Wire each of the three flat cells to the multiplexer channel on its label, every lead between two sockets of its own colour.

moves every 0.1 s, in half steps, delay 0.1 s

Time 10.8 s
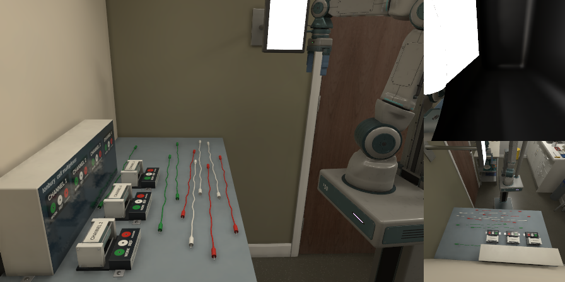C519 R599530549500600501486499599110e656481481

hold
R500502500
R500508500e500510500
R500518500e500520500
R500528500e500530500
R500536500e500536500
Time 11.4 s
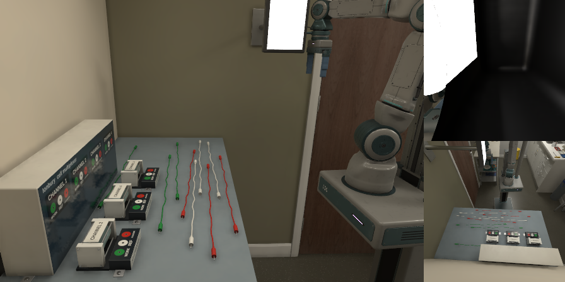C519 R599532549500600501486499599110e656483481

R500544500e500540500
R500550500e502542500
R500548500e502542500
R500546500e500542500
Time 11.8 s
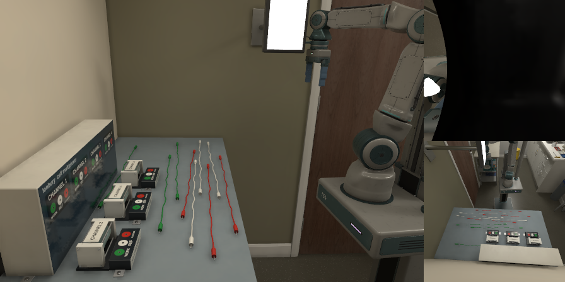C519 R599540549500600501486499599110e656491481

R500542500e500542500
R500542500e500542500
R500542500e500542500
R500540500e500542500
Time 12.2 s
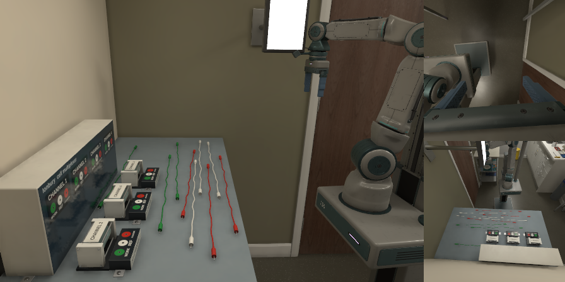C519 R599551549500600501486499599110e656500481

R500540500e500542500
R500540500e500542500
R500542500e500542500
R500540500e500542500
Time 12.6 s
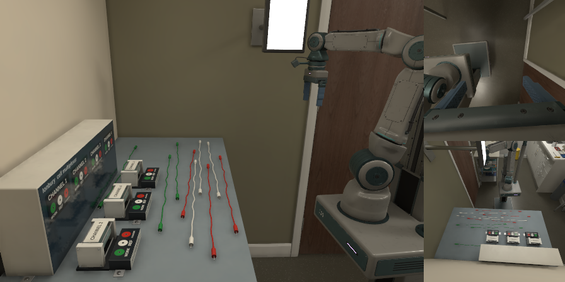C519 R599560549500600501486499599110e656509481

R500542500e500542500
R500540500e500542500
R500542500e500542500
R500542500e500542500
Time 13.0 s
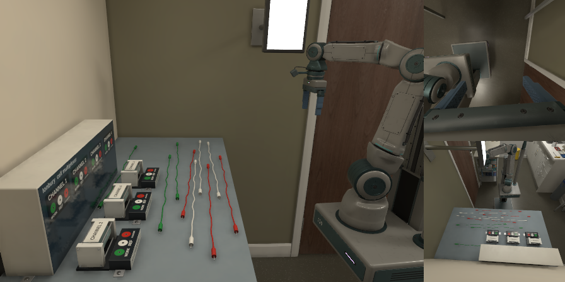C519 R599569549500600501486499599110e656518481

R500544500e500542500
R500542500e500542500
R500540500e500542500
R500540500e500542500
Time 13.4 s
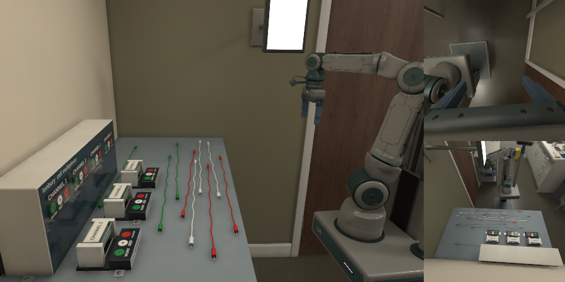C519 R599579549500600501486500599110e656527481

R500540500e500542500
R500540500e500542500
R500542500e500542500
R500542500e500542500
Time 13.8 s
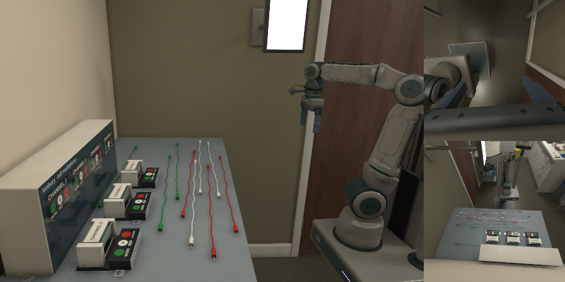C519 R599587549500600501486499599110e656537481

R500534500e498542500
R500524500e498538500
R500516500e498524500
hold
